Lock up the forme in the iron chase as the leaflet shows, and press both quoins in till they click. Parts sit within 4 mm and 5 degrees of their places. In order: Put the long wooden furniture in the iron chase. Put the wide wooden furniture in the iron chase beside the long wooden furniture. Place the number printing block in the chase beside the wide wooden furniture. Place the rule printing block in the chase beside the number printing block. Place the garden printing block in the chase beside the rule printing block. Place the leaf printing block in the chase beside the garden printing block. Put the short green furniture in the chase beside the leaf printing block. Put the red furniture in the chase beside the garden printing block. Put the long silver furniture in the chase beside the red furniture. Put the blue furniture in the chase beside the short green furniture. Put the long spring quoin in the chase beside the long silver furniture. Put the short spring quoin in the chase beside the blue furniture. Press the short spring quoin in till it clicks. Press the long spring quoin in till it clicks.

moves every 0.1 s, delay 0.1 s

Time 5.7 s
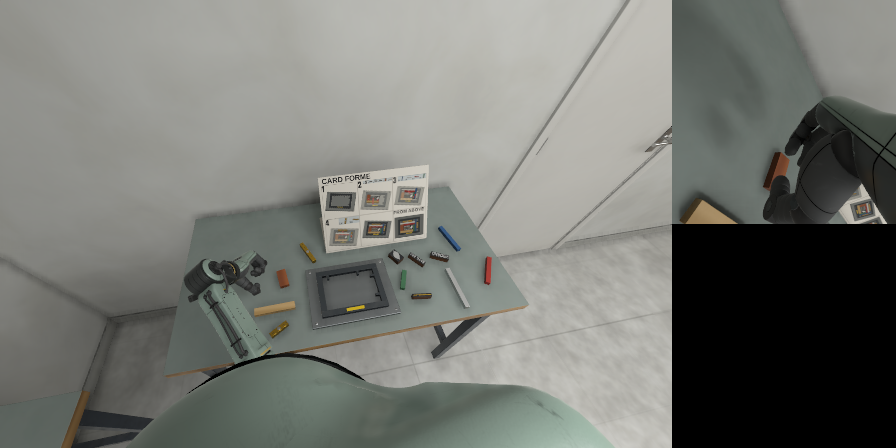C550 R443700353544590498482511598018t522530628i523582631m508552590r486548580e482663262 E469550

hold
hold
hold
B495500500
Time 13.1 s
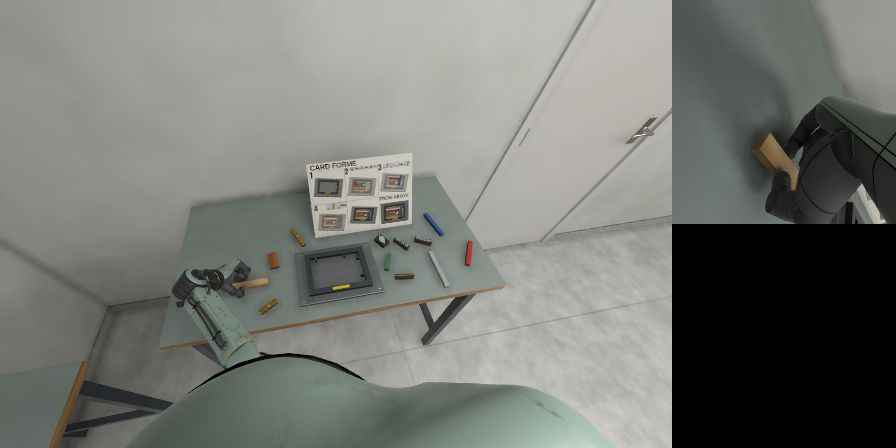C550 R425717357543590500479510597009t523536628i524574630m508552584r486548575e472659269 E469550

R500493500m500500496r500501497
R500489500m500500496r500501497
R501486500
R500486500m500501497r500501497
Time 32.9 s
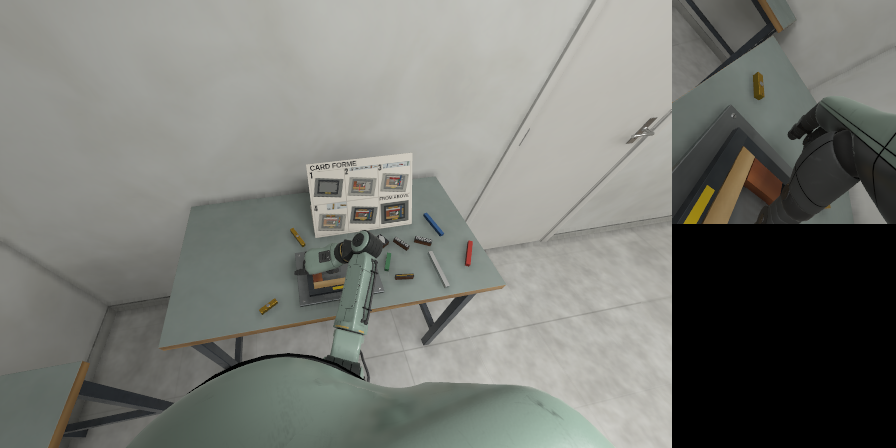C550 R490702364485594532402489485082t520487648i520623649m508552590r486548579e509662273 E469550

R530492513504509496500t500510500i500490500
R538493517505513496500t500510500i500490500
R542494520506515496500i500495500
R544496521505515496500t500506500i500495500
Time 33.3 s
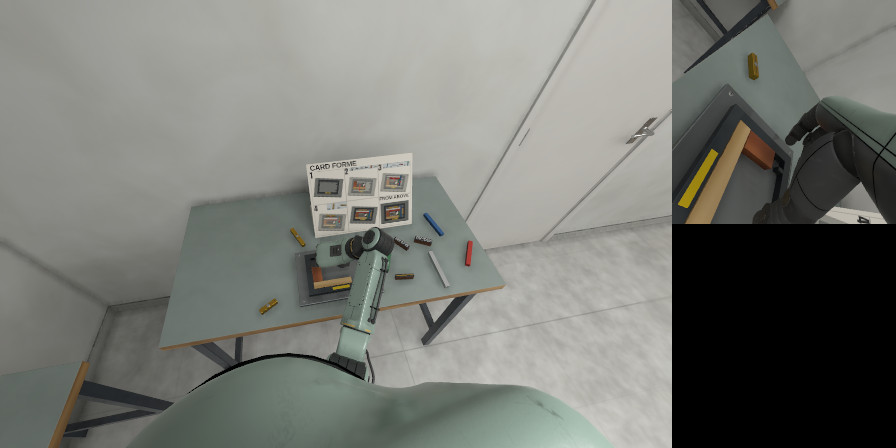C550 R503698370493592538400494497063t520500649i520611650m508552590r486548579e512661273 E469550

R545497521505516498500
R545498521505516499500t500507500i500493500m500500498r500500498
R545499521504516500500t500501500i500499500m500501500r500500501
R546500521503515502500m500500501r500500501
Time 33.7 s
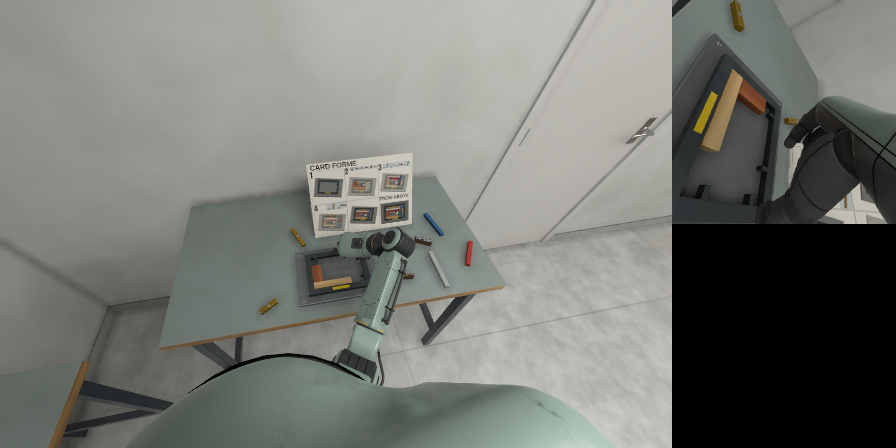C550 R523697380506589545402496520054t520506649i520605650m508552589r486548579e517660275 E469550

R546500522502515503500m500500501
R545500522501515502500
R545501522500515501500t499500500
R545502522499515500500
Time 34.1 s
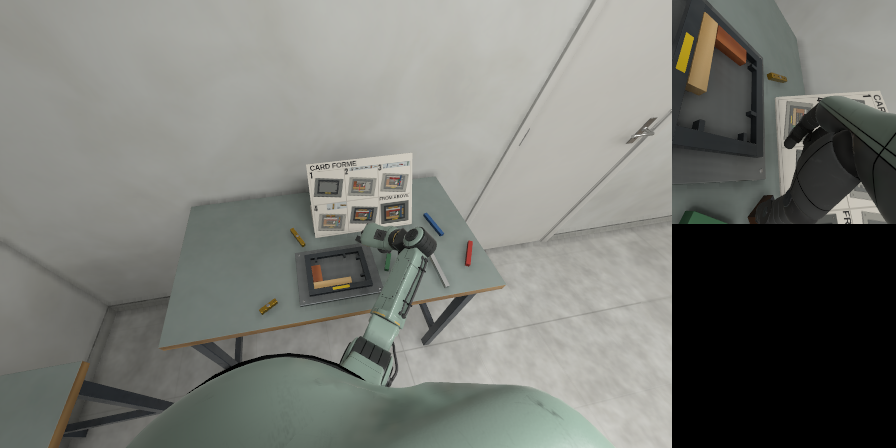C550 R543697390512589545409491542054t520506649i520605650m508552590r486548580e524656281 E469550

R545503522498515499500
R542504521497514498500
R536506519496512498500
R527509515497509498500
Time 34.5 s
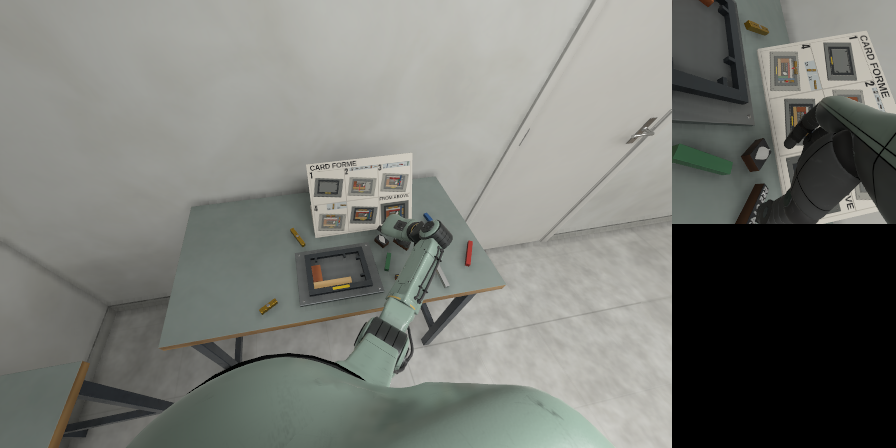C550 R565699400523590537422494562054t519506649i520605650m508552590r486548580e534647292 E469550

R516511509499505498500
R507510503499503498500
hold
R499501500
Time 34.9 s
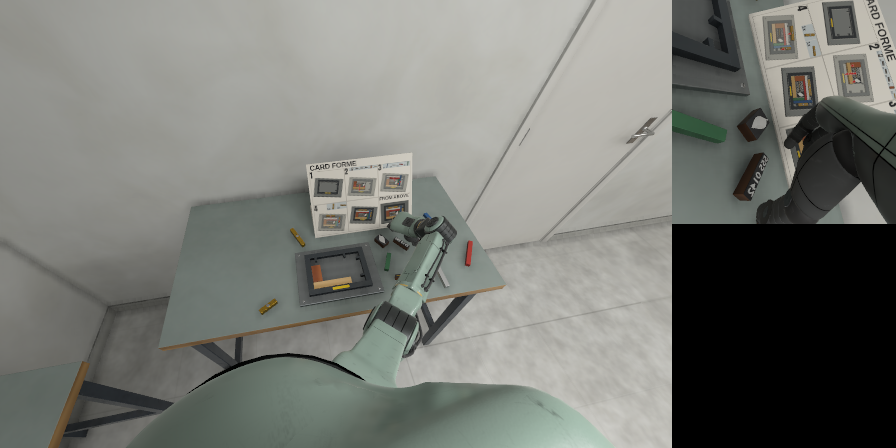C550 R572703404527591532427498568054t519506649i520605650m508552590r486548580e536644295 E469550

hold
hold
R500509500
R501517500501500500500
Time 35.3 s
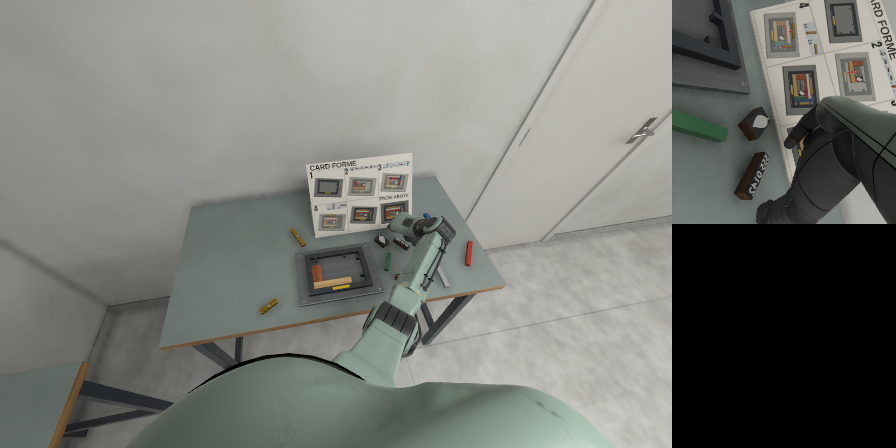C550 R572703404527591532427498568054t519506649i520605650m508552590r486548580e536644295 E469550

R501518500
R501516500
R500514500
R500510500
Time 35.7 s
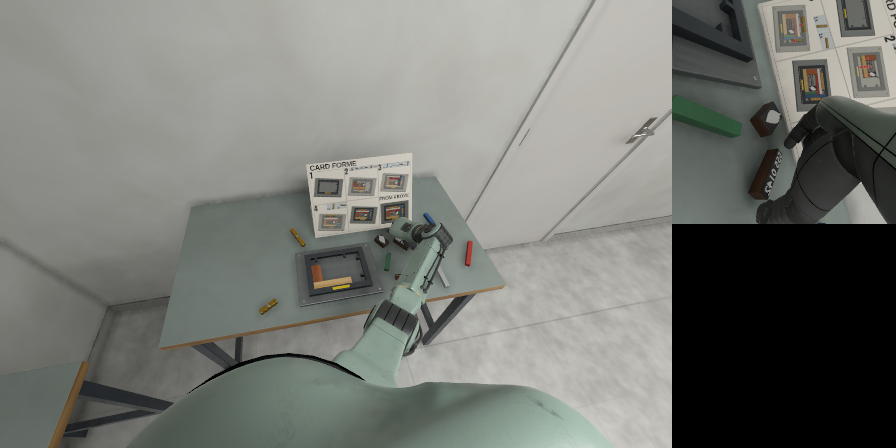C550 R572711404527590533427497568054t519506649i520605650m508552590r486548580e537643296 E469550

R499505500
hold
R500500500
hold
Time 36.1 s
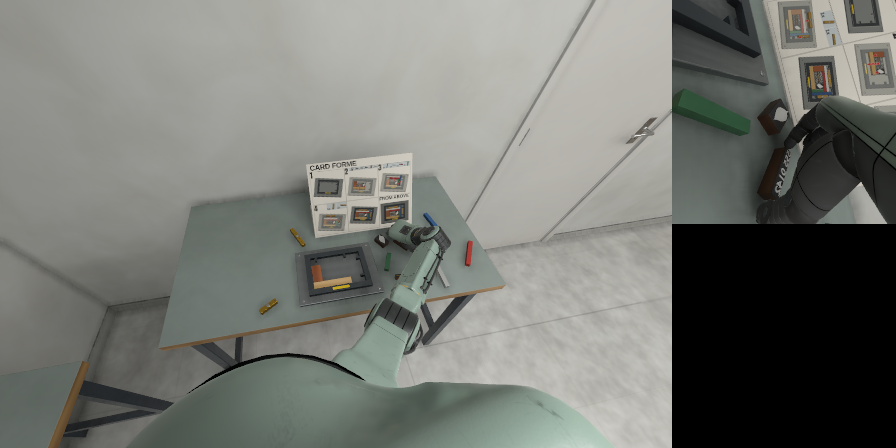C550 R572713404527590533427497568054t519506649i520605650m508552590r486548580e537643296 E469550

Rt500502500i500498500
Rt500506500i500495500
Ri500495500
Rt500505500i500495500
Rt500504500i500495500
Rt500504500i500495500
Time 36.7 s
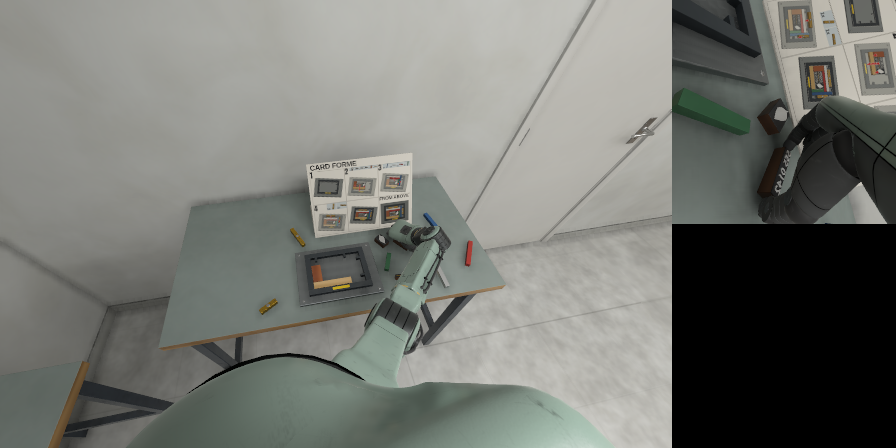C550 R572713404527590533427497568043t519513649i520598650m508552590r486548580e537643296 E469550

Rt500504500i500495500
Rt500502500i500497500
Rt501509500i501491500m500500497r500500497
Rt501515499i501486499m500499496r500500496
Rt501517498i501484498
Rt501518498i502483498m500500496r500500496
R500499500t501518498i502482498m500500496
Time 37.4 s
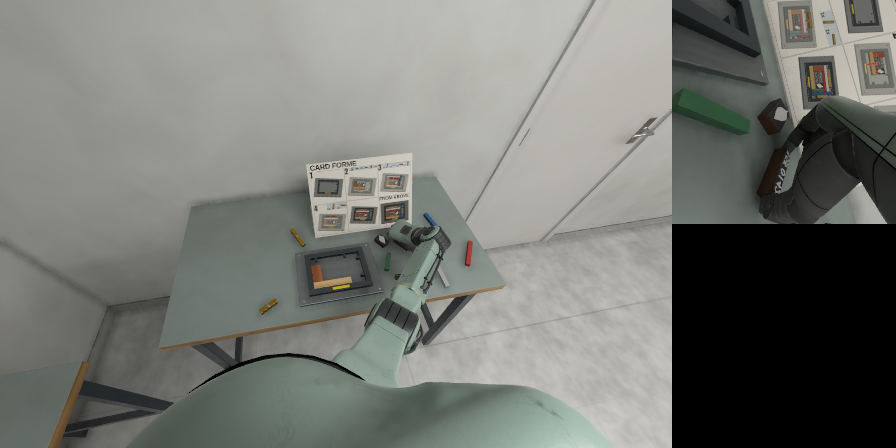C550 R572713404527590533427497568040t520515649i519596650m508552586r486548576e537643296 E469550

R500496500m500500496r500500497
R500493500m500500496r500501497
R500489500
R500486500m500500496r500501497
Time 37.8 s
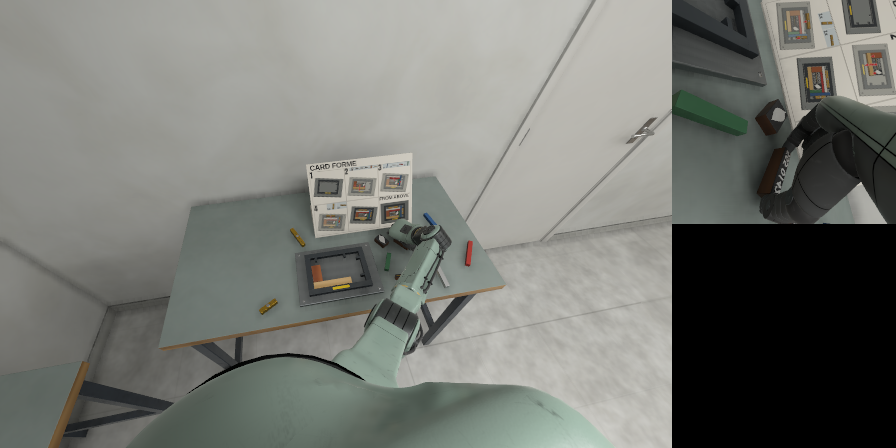C550 R572712404527590533427497568040t519515649i520596650m508552581r486549573e537643296 E469550

R499486500
R499487500m500501497r500501497
R500492499
hold
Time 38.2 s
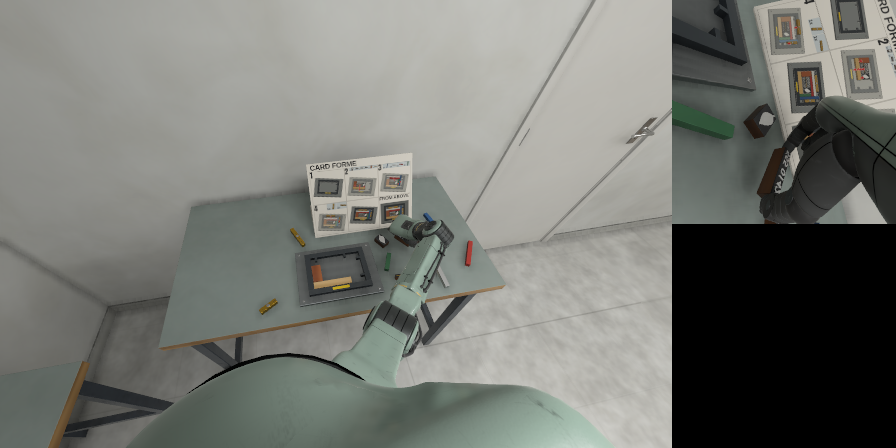C550 R572705404528590533427497568040t519515649i520596650m508553577r486550569e536644295 E469550

Rm500501499r500501499
hold
hold
R499495500e501494501
R499487500e501486501
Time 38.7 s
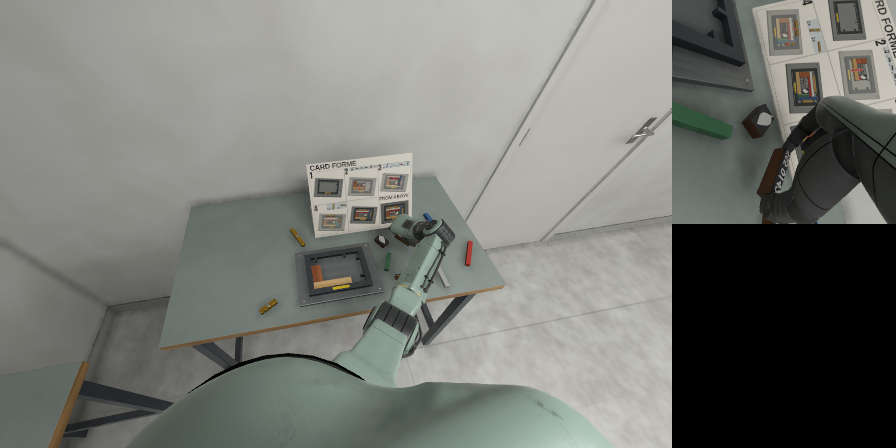C550 R572705404527590533427497568041t519515649i520596650m508554576r486551568e536643295 E469550

R500479500e501480501
R500475500e501478500
R500474500e501478500
R500478500e501479500
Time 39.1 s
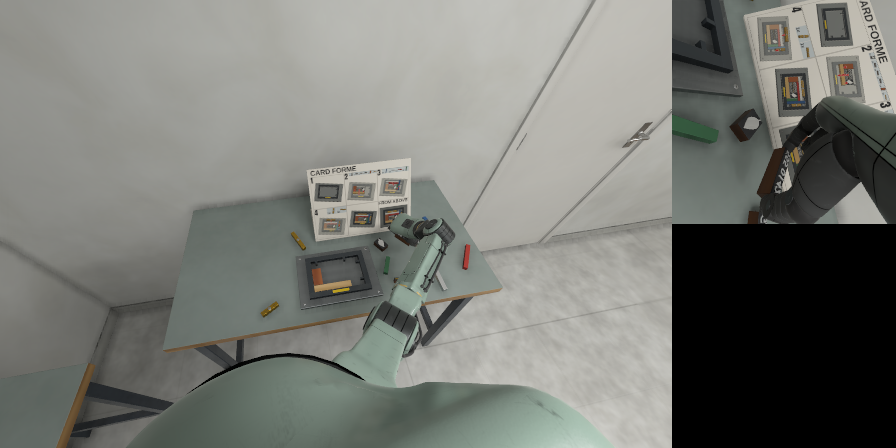C550 R572704404527590533427497568041t519515649i520596650m508554576r486551568e536643295 E469550

R500484500e501479501
R500492500e501486501
hold
hold
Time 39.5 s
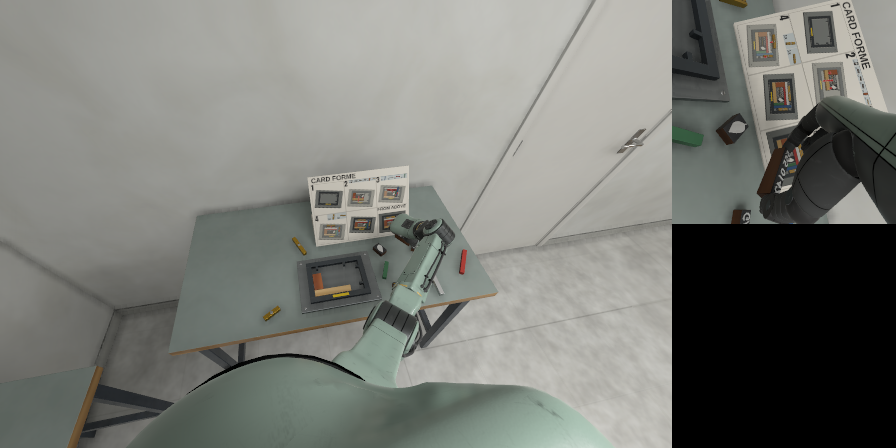C550 R572706404527590533427497568041t519515649i520596650m508554576r486551568e537644295 E469550

hold
hold
R491497495501504501500
R482496490503509502500
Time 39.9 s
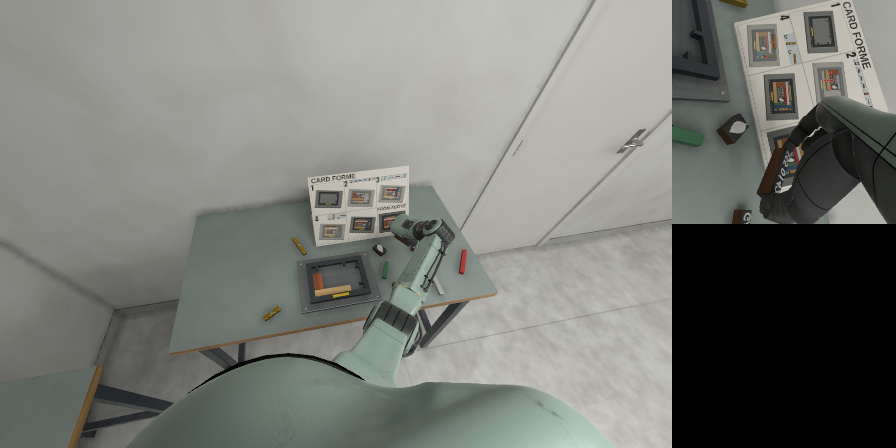C550 R572705404527590533427497568041t519515649i520596650m508554576r486551568e537644295 E469550

R475497486505513504500
R472498484506515506500
R473500484507515507500
R475501486508515509500
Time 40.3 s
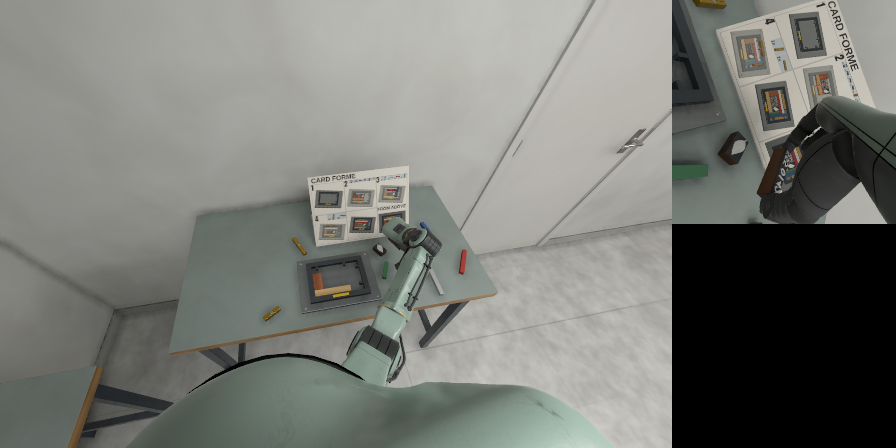C550 R563704398528590533441489580041t519515649i520596650m508554576r486551568e526655283 E469550

R478501488508515510500
R480501488508514511500
R480502488508513511500
R481502488508514511500
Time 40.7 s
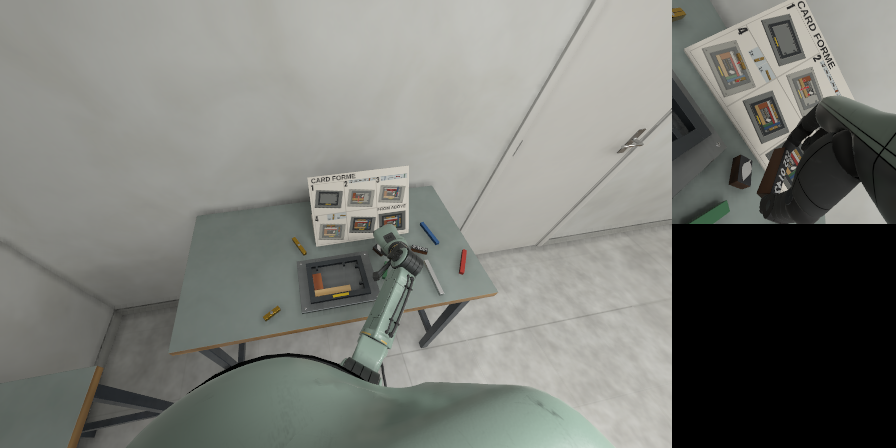C550 R552704393522590538463472588041t519515649i520596650m508554576r486551568e516662269 E469550

R482502489507514511500
R482503489506513512500
R483503489506514511500
R483502490505515511500
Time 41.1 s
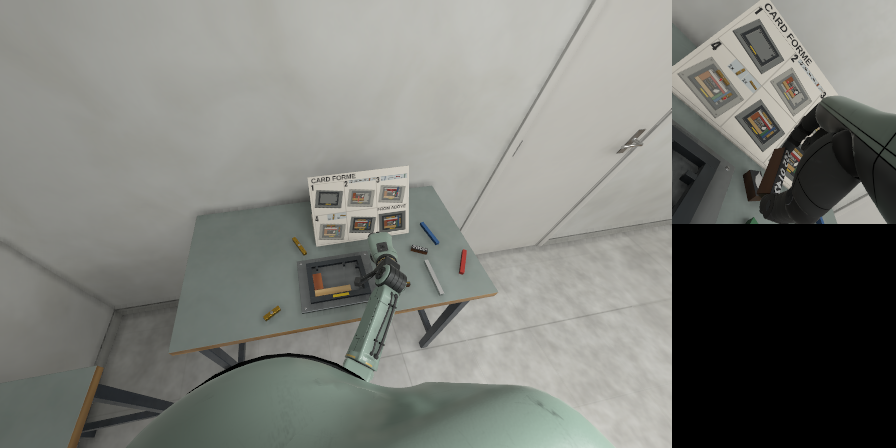C550 R543705387514589544492457590041t519515649i520596650m508554576r486551568e508666255 E469550

R484502491504514510500
R486502492503512508500
R487502493501512507500
R487503494500512506500
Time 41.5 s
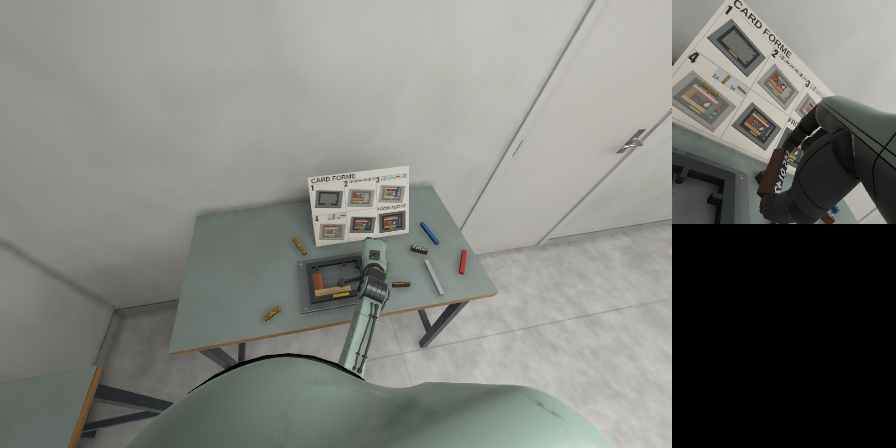C550 R537706384511588546514453587041t519515649i520596650m508554576r486551568e505667249 E469550

R488502495500511506500
R488502494499511506500
R488502494498513505500
R488501494498514505500
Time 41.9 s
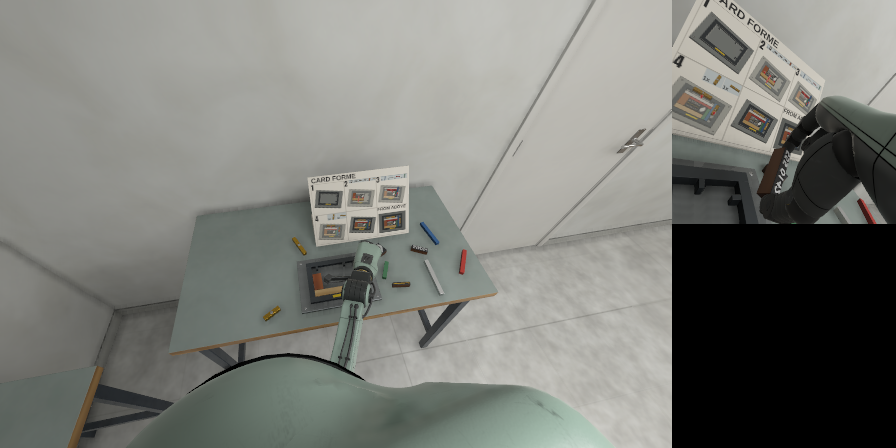C550 R531708380511590543536456583041t519515649i520596650m508554576r486551568e502667244 E469550

R486501494496515505500
R485502494494516505500
R485502494493517505500
R485502494492517504500
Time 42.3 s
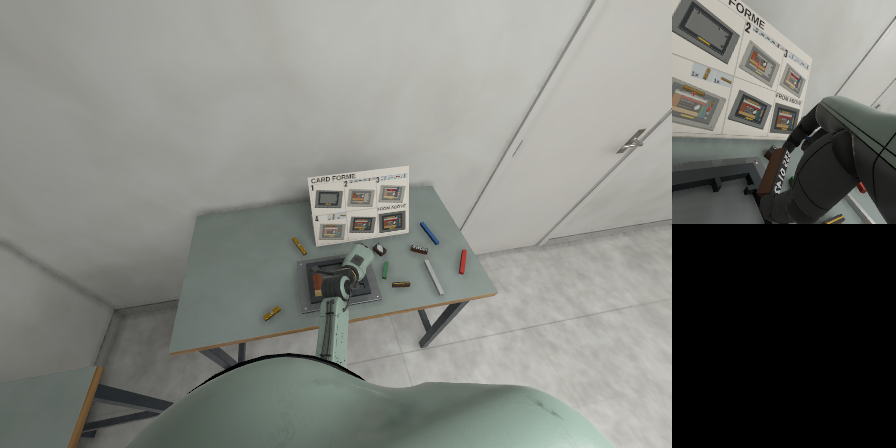C550 R526708378513592536554463575041t519515649i520596650m508554576r486551568e502667246 E469550

R485503494490517503500
R485503495489516503500
R486503496488515502500
R486504496487515502500
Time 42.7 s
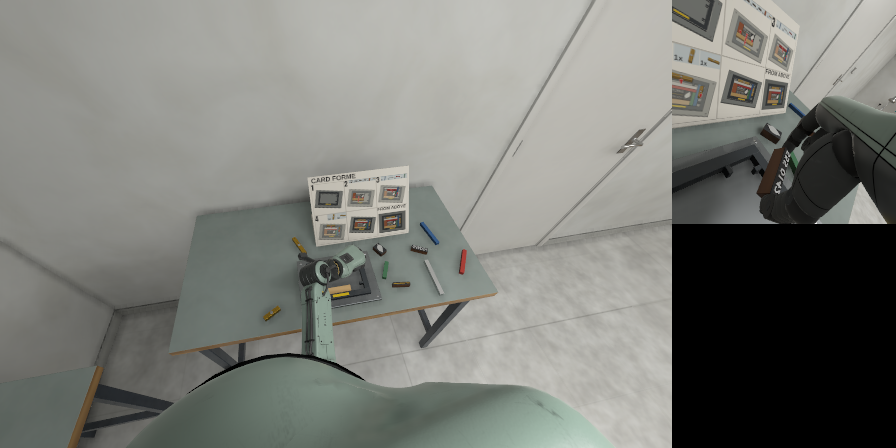C550 R519710374516597518576477561041t519515649i520596650m508554576r486551568e499666258 E469550

R486504496486515501500
R486504496486514501500
R486504496486514501500
R486504496485513500500
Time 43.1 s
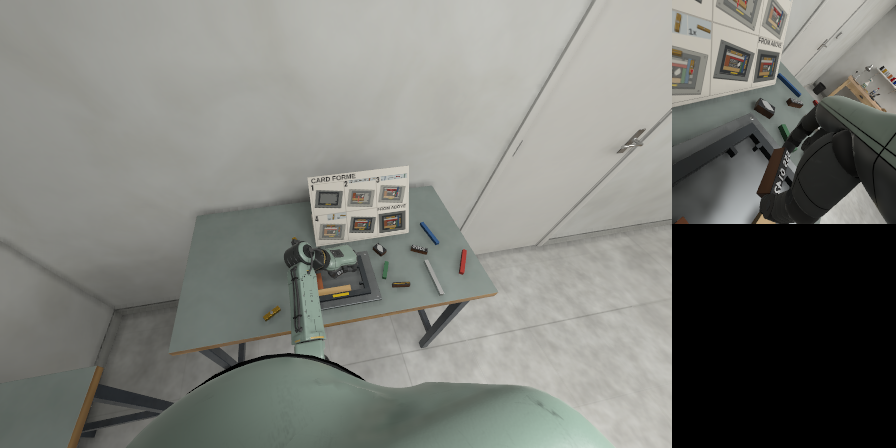C550 R513712371516599496588487545041t519515649i520596650m508554576r486551568e495662273 E469550

R487505496484513500500
R487507496484513500500
R487508496485511500500
R488510497486510500500
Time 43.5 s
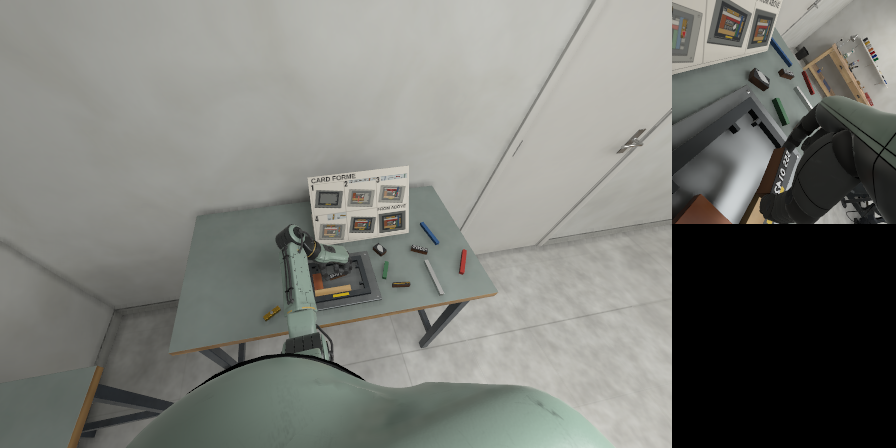C550 R508714368515596474595494531041t519515649i520596650m508554576r486551568e491656285 E469550

R492512497489508500500
R496513499493505500500
R499509499496503500500
hold
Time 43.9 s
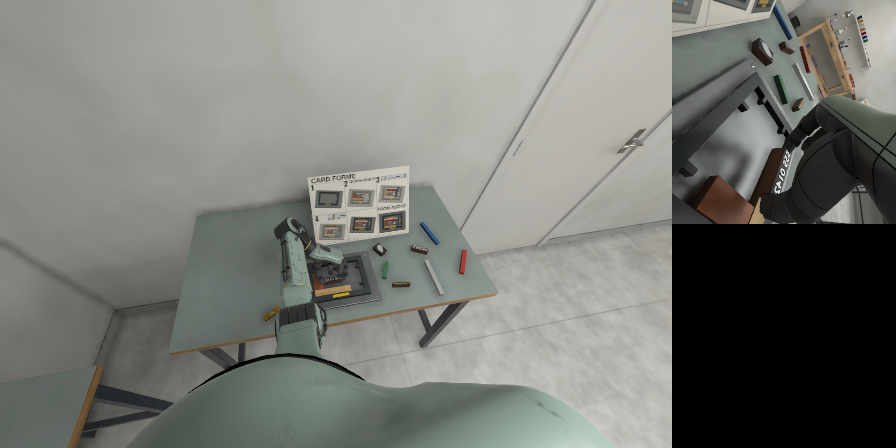C550 R504719366512590458598497520041t519515649i520596650m508554576r486551568e488648298 E469550

hold
R500503500499499500500
R500507500497499499500
R499508500
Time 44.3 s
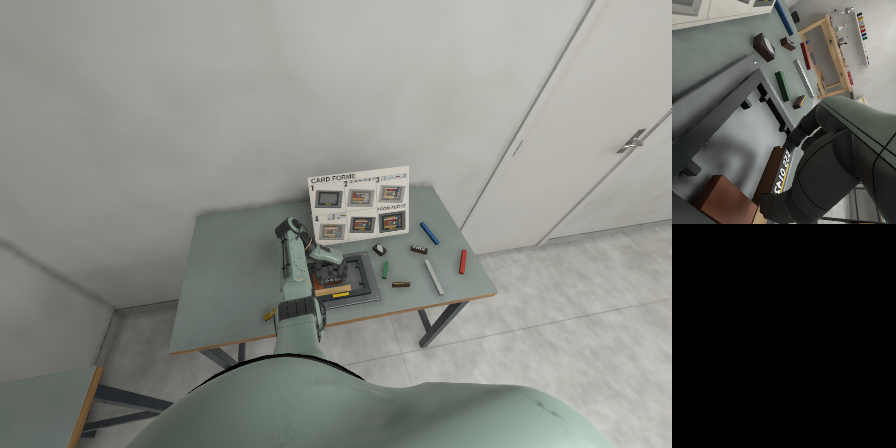C550 R504720366512589455598497519041t519515649i520596650m508554576r486551568e487645302 E469550

R499508500
R498505497
R497501495
hold
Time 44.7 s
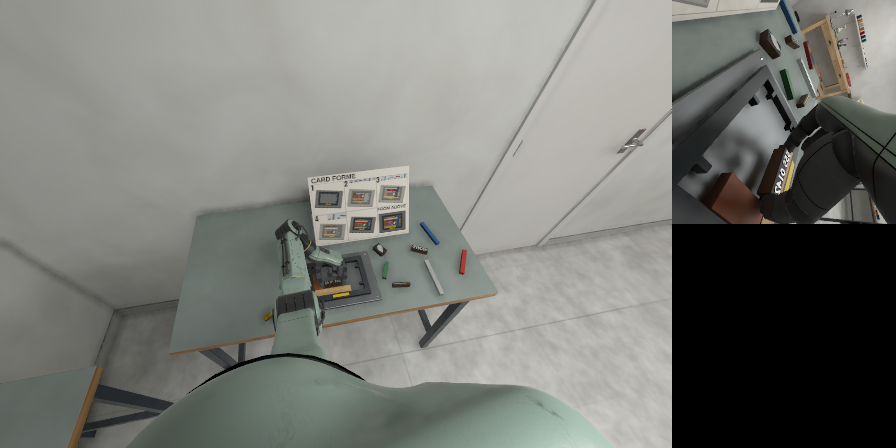C550 R504723365512588454598497520041t519515649i520596650m508554576r486551568e487645302 E469550

hold
hold
Rt501513499i501487499
R499500499t501504500i500496500
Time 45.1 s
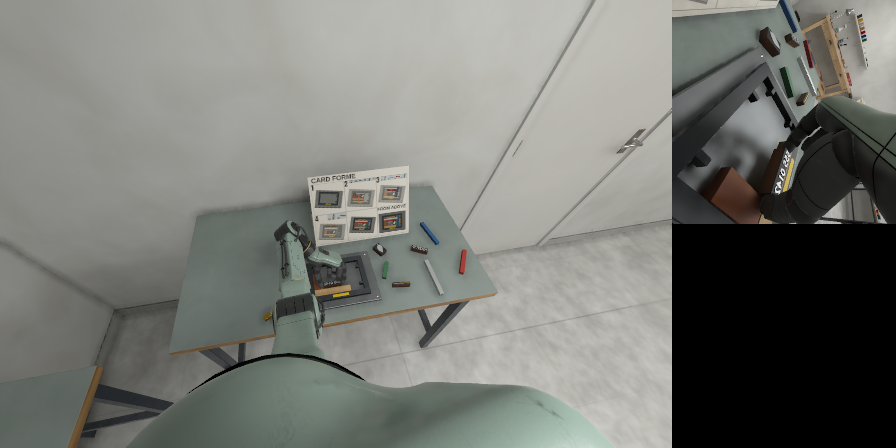C550 R503723365512588454598497520041t519515649i520596650m508554576r486551568e487646301 E469550

Rt501500500i500501500
Rt500499500
Rt500499500
Rt500499500i501500500
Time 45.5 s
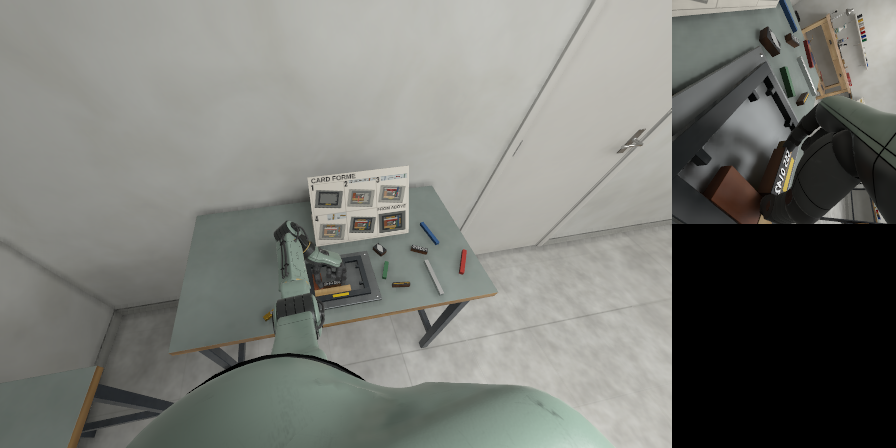C550 R503723364512588454598497520043t519514649i520598650m508554576r486551568e486646301 E469550

Rt500497500i500502500
Rt501496500i500503500
Rt501496500
Rt501497500i500501500
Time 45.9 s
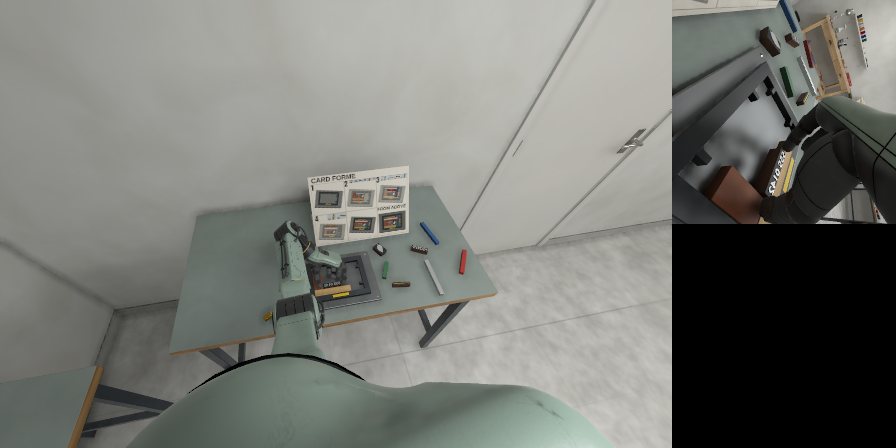C550 R503723364512588454598497520047t519511649i520600650m508554576r486551568e486646301 E469550

hold
hold
R500499500
R500495500
R500490500t500501500m500499503r500499503
